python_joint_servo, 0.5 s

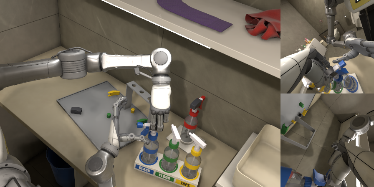R joints 23 33 -54 115 -74 -44 20, 592 -67 223, 95 -25 19, 18 93 33, 104, tips 6 -39 115, 24 142 112, 6 143 112, -11 143 108. L joints 82 15 -53 50 -70 89 95, 613 -129 239, 5 -11 -99, 66 75 -5, 17, tips 15 -31 134, 26 -64 135, 5 -64 135, -11 -47 60. Torso joints 714. Base. Camera 29 -606 976, 55 55 -63, 76 -65 10
right.servo_j([0.399, 0.576, -0.943, 2.008, -1.291, -0.760, 0.346])
right.gripper.move(0.104)
right.move_thumb(0.006, -0.039, 0.115)
right.move_index(0.024, 0.142, 0.112)
right.move_middle(0.006, 0.143, 0.112)
right.move_ring(-0.011, 0.143, 0.108)
left.servo_j([1.430, 0.270, -0.923, 0.866, -1.229, 1.559, 1.665])
left.gripper.move(0.017)
left.move_thumb(0.015, -0.031, 0.134)
left.move_index(0.026, -0.064, 0.135)
left.move_middle(0.005, -0.064, 0.135)
left.move_ring(-0.011, -0.047, 0.060)
torso.move(0.714)
base.move(0.000, 0.000, 0.000)

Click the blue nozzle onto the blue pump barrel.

right.servo_j([0.421, 0.640, -0.876, 1.945, -1.307, -0.689, 0.475])
right.move_index(0.025, 0.142, 0.112)
left.servo_j([1.430, 0.270, -0.922, 0.868, -1.229, 1.559, 1.666])
left.gripper.move(0.002)
left.move_thumb(0.023, -0.062, 0.122)
left.move_index(0.023, -0.050, 0.130)
left.move_middle(0.006, -0.049, 0.127)
